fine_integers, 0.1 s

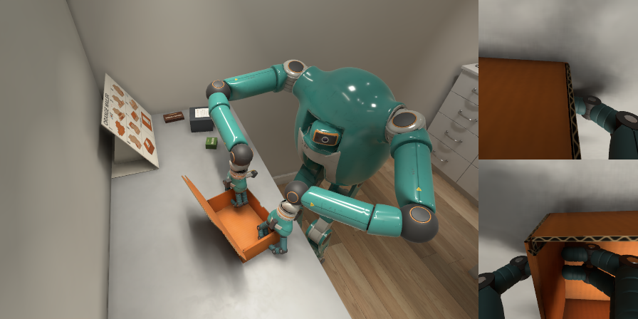R 491 -83 17, 8 -9 -99, 12 99 -8, 12, tips 0 -18 125, 12 12 126, -12 11 125. L 518 131 3, 36 -4 -93, 12 99 0, 5, tips 0 13 127, 12 -9 125, -12 -8 128. Base. Camera 906 429 831, -48 -56 -68, -77 64 2
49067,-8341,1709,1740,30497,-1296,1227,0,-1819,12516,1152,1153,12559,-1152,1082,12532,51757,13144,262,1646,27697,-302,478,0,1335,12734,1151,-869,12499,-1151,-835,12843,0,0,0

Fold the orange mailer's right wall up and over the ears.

49064,-8233,1017,1644,30510,-305,0,0,-508,12133,1152,654,12482,-1152,523,12448,51641,13251,-1061,1663,27770,-220,0,0,331,12317,1151,-521,12660,-1152,-222,12574,-7,-2,-2
